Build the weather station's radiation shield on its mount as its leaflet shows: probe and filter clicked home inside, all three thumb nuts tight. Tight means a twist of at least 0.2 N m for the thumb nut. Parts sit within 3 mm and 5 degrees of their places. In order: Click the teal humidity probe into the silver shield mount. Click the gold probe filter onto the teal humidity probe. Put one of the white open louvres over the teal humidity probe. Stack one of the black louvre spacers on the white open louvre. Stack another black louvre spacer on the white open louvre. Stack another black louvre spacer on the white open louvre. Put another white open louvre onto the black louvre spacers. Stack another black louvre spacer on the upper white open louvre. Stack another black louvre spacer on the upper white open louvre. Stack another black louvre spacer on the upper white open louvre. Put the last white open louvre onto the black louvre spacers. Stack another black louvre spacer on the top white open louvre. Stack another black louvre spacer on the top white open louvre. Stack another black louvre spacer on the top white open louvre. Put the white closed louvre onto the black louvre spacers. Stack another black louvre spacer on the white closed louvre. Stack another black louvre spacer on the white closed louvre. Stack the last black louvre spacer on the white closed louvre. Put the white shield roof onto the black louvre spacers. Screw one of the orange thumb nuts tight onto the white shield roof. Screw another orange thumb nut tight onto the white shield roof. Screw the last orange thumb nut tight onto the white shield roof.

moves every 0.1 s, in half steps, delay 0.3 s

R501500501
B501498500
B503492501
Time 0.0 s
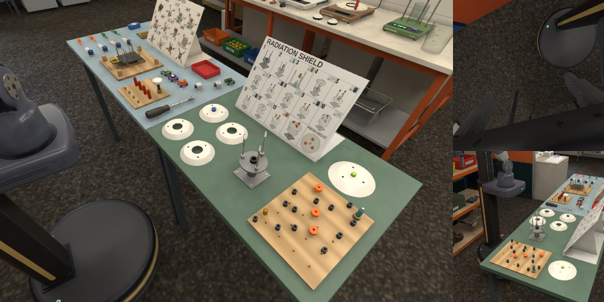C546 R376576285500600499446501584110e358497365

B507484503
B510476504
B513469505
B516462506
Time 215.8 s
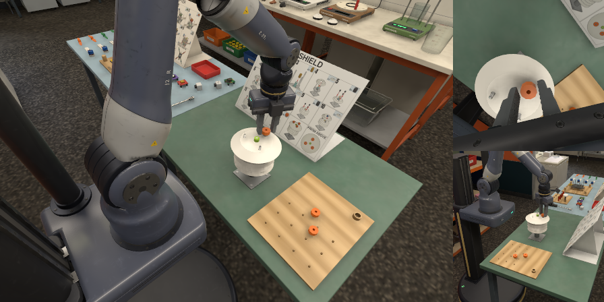C546 R531618385500600500598500522031e483502345

R499500499500388500500
R499500499500390500500
R501500499500390500500
R501498499500390500500
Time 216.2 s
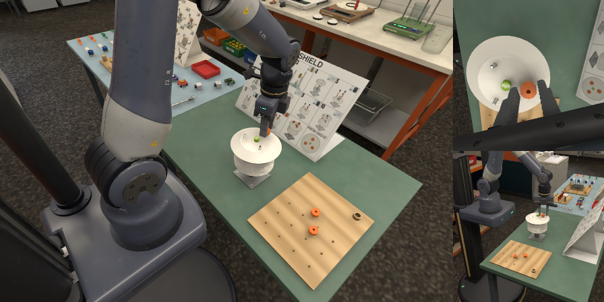C546 R531618385500600500540500592031e483502345

R500498497501390501500
R499500499501390501500
R499500499500388500500
R500498500500392500500
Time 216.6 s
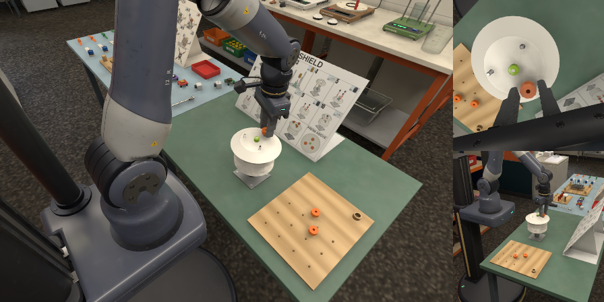C546 R531618385500600500459500591031e483502345

R500498500500390500500
R500500497500388500500
R500500497500390500500
R499500499500392500500
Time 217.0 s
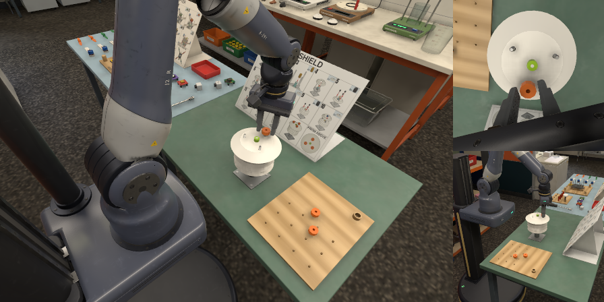C546 R531618385500600500405500531031e483502345

R499500499500392500500
R499498499501390501500
R501498499501390501500
R501498499501388499500
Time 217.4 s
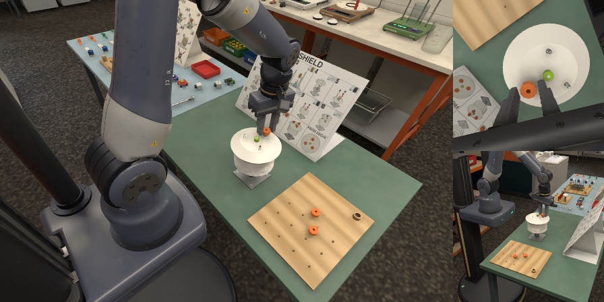C546 R531618385500600500414500450031e483502345

R499500499501390499500
R499500499500398500500
R500500500500442500500
R500498500500480500500
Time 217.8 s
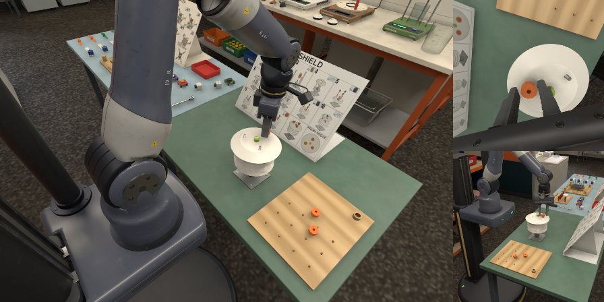C546 R531618385500600501479501402031e483502345

R500498497
R500500497500500500487
hold
hold
